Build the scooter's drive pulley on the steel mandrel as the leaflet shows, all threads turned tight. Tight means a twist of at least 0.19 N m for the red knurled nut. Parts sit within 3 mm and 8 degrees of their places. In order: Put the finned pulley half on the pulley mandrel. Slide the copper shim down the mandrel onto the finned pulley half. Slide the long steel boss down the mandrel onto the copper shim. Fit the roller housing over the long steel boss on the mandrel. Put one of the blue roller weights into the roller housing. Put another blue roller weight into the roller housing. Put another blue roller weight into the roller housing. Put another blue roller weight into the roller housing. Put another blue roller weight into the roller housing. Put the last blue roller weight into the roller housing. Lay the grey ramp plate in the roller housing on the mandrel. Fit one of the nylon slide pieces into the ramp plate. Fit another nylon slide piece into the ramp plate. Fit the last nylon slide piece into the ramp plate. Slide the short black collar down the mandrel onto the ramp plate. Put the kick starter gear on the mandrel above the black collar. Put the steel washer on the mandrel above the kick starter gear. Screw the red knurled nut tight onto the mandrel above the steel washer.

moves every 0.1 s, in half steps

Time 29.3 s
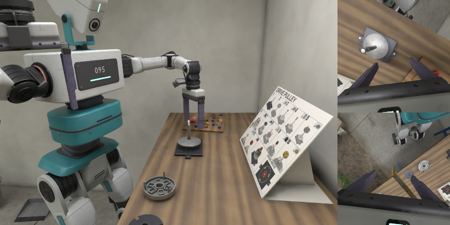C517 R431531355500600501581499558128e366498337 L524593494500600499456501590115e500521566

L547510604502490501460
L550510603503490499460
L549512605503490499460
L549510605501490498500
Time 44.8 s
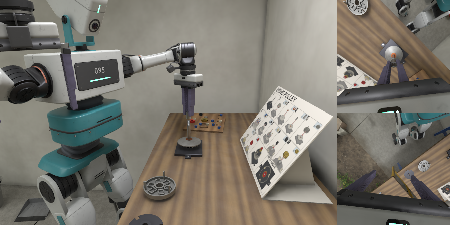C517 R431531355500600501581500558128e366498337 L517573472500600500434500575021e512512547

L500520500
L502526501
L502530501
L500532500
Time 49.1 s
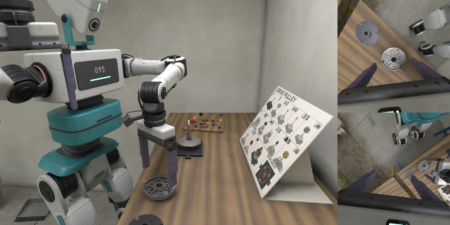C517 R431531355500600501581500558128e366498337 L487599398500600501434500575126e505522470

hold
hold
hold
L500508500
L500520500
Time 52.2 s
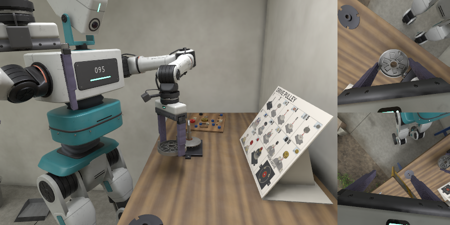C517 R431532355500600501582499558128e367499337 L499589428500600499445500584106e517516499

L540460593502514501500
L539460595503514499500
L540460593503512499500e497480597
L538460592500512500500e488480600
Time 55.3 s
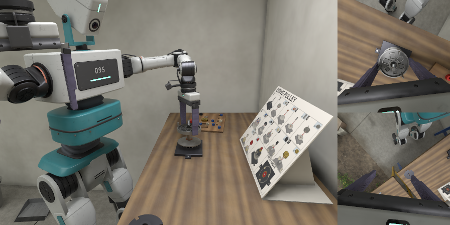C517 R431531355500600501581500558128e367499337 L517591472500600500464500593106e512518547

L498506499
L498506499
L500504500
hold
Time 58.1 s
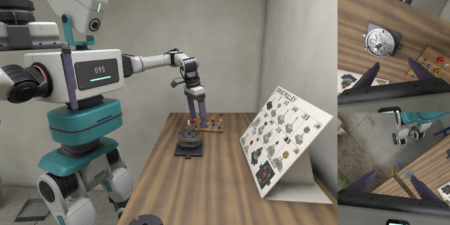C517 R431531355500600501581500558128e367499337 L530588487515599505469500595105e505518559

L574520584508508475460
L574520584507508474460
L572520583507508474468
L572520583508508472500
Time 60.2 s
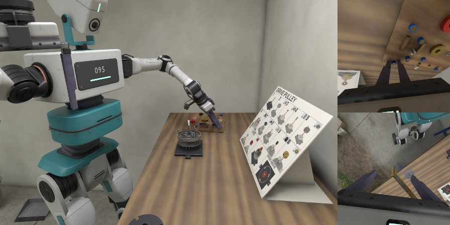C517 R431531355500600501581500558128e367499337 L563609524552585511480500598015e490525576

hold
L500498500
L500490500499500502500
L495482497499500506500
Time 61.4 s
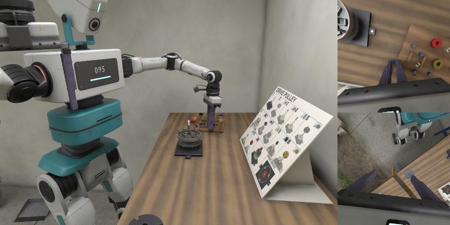C517 R431531355500600501581500558128e367499337 L548607515493600499481500598015e501522565

L456504472491498552500
L456504472491498552500
L458506472489500551500
L462512473490500545500
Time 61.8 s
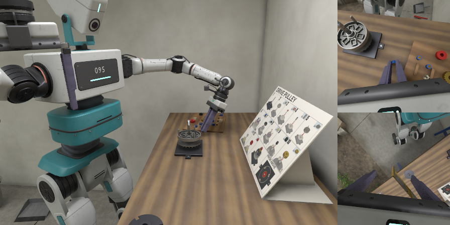C517 R431531355500600501581500558128e367499337 L537608508450586491481500598015e510526552

L477518483494500529500
L491520495497500510510
L497514501499500502507
hold
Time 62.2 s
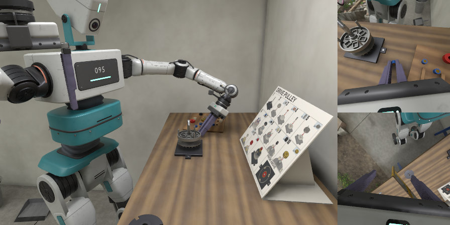C517 R431531355500600501581500558128e367499337 L534611506439579488481500598015e512531546

hold
L500498500
L500488500501498498500
L502480501502494496500
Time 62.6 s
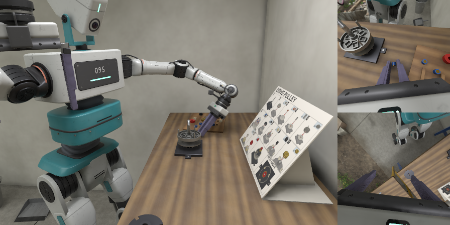C517 R431531355500600501581500558128e367499337 L534610505440579488480500598022e512530546

L502478501503474490500
L502480501505454482500
L499488502509442478500
L500496500514436478500
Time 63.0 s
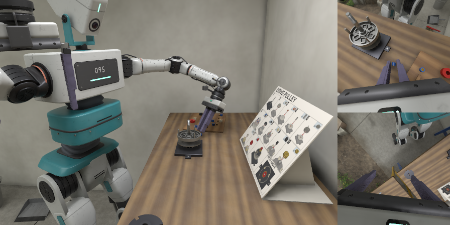C517 R431531355500600501581500558128e367499337 L534607506456586476452500588022e504526561

L502500501516436479500
L502502501517436480500
L500502500520436483500
L500500500523436487500
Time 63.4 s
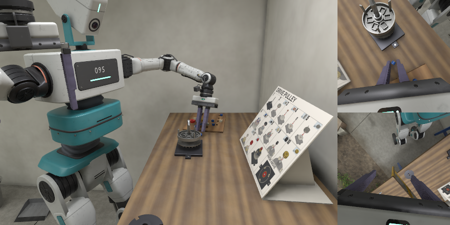C517 R431531355500600501581500558128e367499337 L534607506483595473416500554022e492524573

L502500501525434491500
L501502503526434493500
L501502503527436496500e518494487
L500502500526438498500
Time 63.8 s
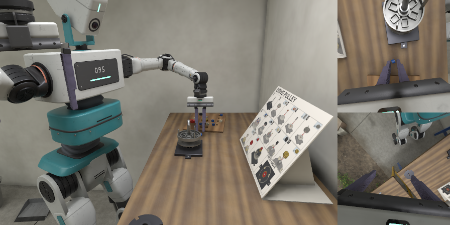C517 R431531355500600501581500558128e367498337 L534607506498599486401500514022e492523573

L500502500521450499500
L499502502515466501500
L501500503506482501500
hold
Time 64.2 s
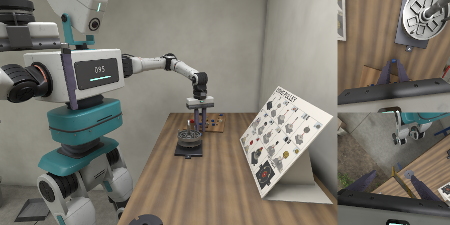C517 R431532355500600501581500558128e367498337 L534607506501600500402501481022e497523569

hold
hold
L498508499502502501500
L498516499
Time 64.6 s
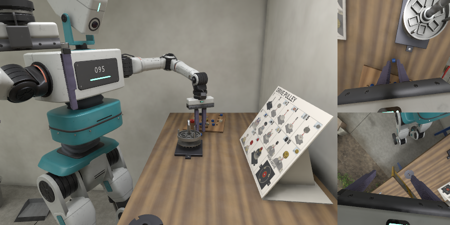C517 R431531355500600501581500558128e367498337 L534608506500600500402500481022e497523569

L498520499500502500500
L500518500498502499478e503496499
L500510500
L501502498500500500500
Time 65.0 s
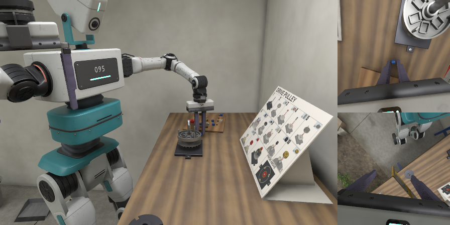C517 R431531355500600501581500558128e366498337 L534611506500600500402500482022e497523569

hold
hold
hold
L500498500
L500488500
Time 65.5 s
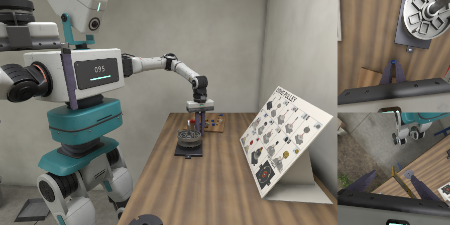C517 R431531355500600501581500558128e366498337 L534611506500600500402500482012e498523568

L497472496500502500500
L488454480500508500500
L476440460500514500500
L466430444500520500500
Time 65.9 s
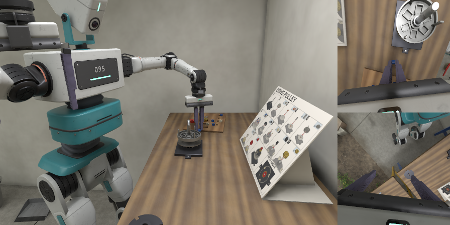C517 R431531355500600501581500558128e366498337 L531602502501600500401501488012e498521568

L460426434501522503500
L458424429501524503500
L457430430500524500500e532470456
L462462439500522500500e528472456
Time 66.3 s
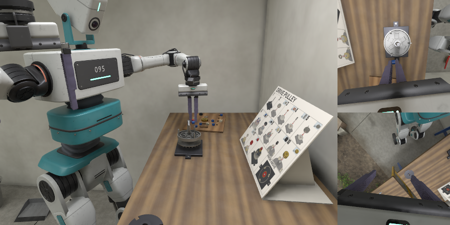C517 R431531355500600501581500558128e366498337 L522585487501600500400501506012e505516560

L470496453499518502500
L485518472
L496524491
L500518500
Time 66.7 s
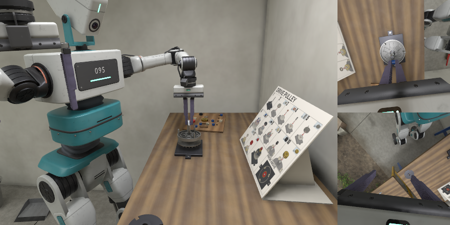C517 R431531355500600501581500558128e367499337 L518587480500600500401500514012e508515554

hold
hold
hold
L500508500
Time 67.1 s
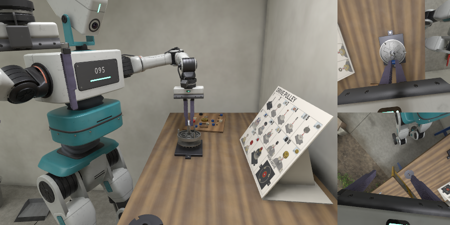C517 R431531355500600501581500558128e367499337 L518588480500600500401500513012e508516554

L500520500
L500526500500502500500
L500528500
L500524500
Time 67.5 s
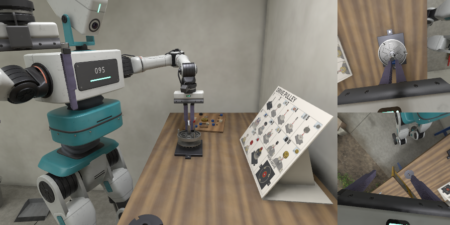C517 R431531355500600501581500558128e367499337 L518594480500600500401500514012e508517554

L500516500500500500510
L500508500500500500503
hold
hold
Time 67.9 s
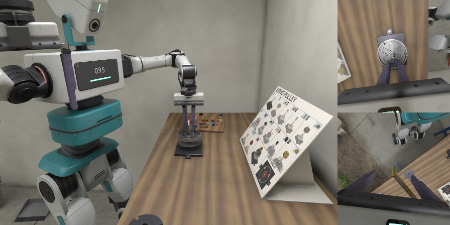C517 R431531355500600501581500558128e367499337 L518596480500600500401500514022e509518554

hold
hold
hold
hold
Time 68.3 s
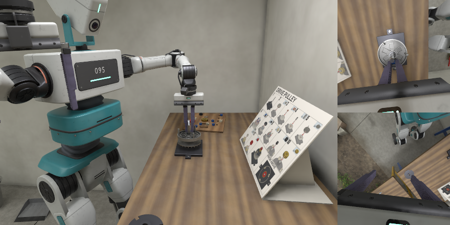C517 R431531355500600501581500558128e367499337 L518596480500600500401500514015e509518554

hold
L500488500
L500474500
L500452500
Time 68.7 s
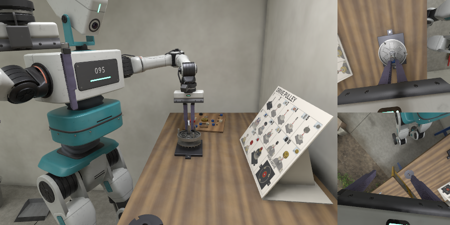C517 R431531355500600501581500558128e367499337 L518591480500600500401500514015e508517554

L501438507503502499500
L509460539513514498500
L518496573522528496510
L524522592526536493500e483502523
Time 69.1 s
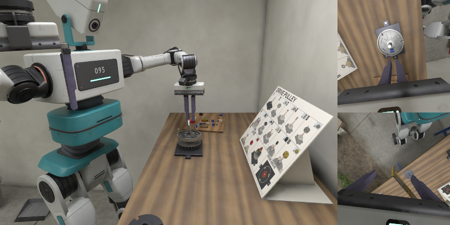C517 R431531355500600501581500558128e367499337 L521586491503599511404500528015e507515557

L524536596528538490500
L525540594529538488500
L523542593527536487500
L522542595526536484500
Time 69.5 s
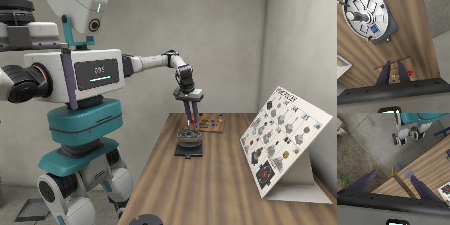C517 R431532355500600501581499558128e367499337 L527595512518594528416500555025e501518565

L523540593525536482500
L523534582520532483500
L518530568516528486500
L513522549511520488500
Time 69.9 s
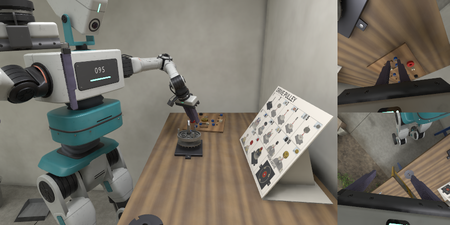C517 R431531355500600501581499558128e367499337 L531602529536587535431500573025e490523575

L509512530506512492500
L504504513
hold
L500500500501500498500
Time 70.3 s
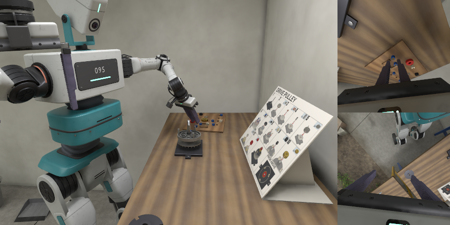C517 R431531355500600501582499558128e367499337 L532603532540585535434500575025e487524578

hold
hold
L500506500
L500514500
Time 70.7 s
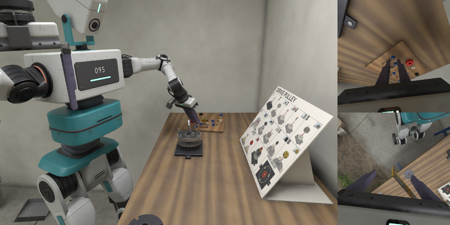C517 R431531355500600501581500558128e367499337 L532604532540585535434500575025e487524578

L500520500
L500524500
L500522500
L500516500500500500482
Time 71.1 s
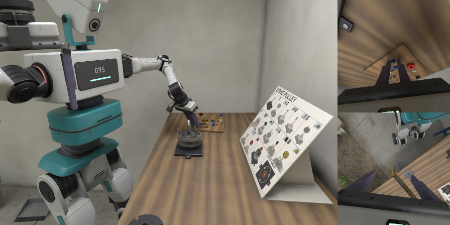C517 R431531355500600501581500558128e367499337 L532609532540585535434500575025e488525577

hold
L500502500
hold
hold
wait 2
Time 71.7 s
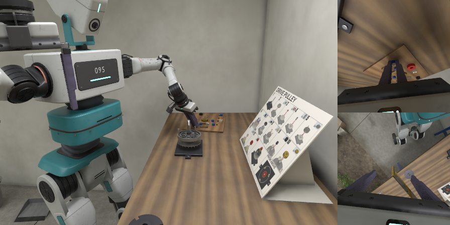C517 R431531355500600501581500558128e367499337 L532609532540585535434500575015e489525576

L501490498499500502500
L500482496495500504500
L500484482484500518500
L501492469474500532500
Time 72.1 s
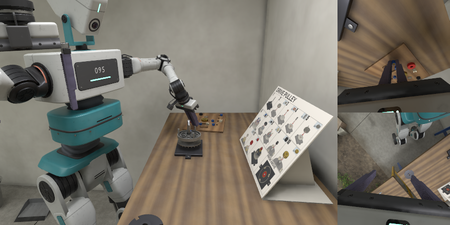C517 R431531355500600501581500558128e367499337 L532607531537587532434500575015e487524578

L504498462467500537500
L503502459464500540500
L502502461464500540500
L501502460466500539500
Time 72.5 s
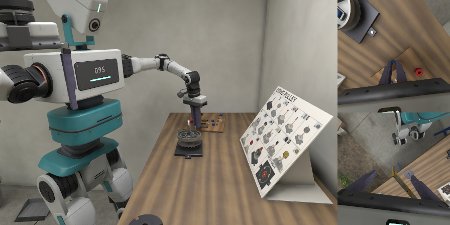C517 R431531355500600501581500558128e367499337 L532607522506600505434500575015e487523578

L502502458466500539500
L502504458465500541500e536492474
L501504460465500541500e542494468
L502504461464500538500e544502462
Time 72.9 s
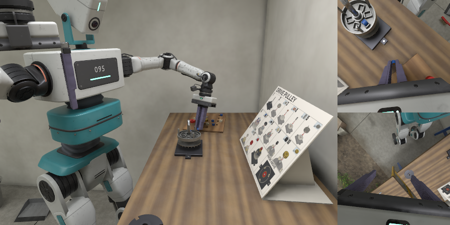C517 R431531355500600501581499558128e366498337 L533607513475595480434499575015e494522572

L502508462464500538500e543510457
L502510465469498533500
L504516475480498521500
L501520489491500509510
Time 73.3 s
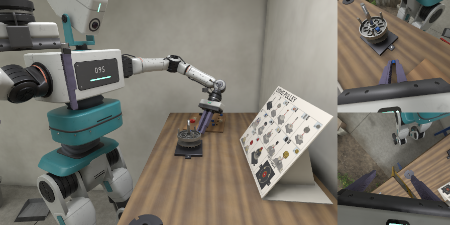C517 R431531355500600501581500558128e367499337 L534610505454579460434500575015e503525563

L498512499499500502507
hold
L500500500
hold
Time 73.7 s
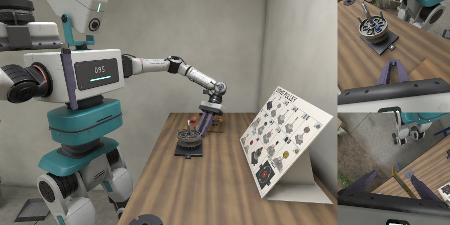C517 R431531355500600501581500558128e367499337 L533611505454579459434500575022e503526562

L500490500
L500480500501494498500
L500478500508474493500
L501480503515454488500
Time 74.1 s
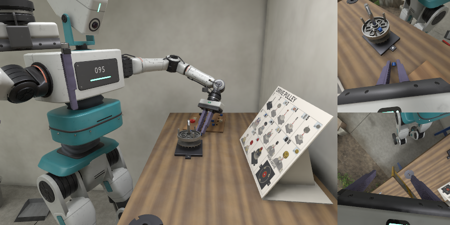C517 R431532355500600501581500558128e367499337 L534608505459581458428499569022e500524566

L501488503519442485500
L499496502523438487500
L500500500523436490500
L503500499524434492500
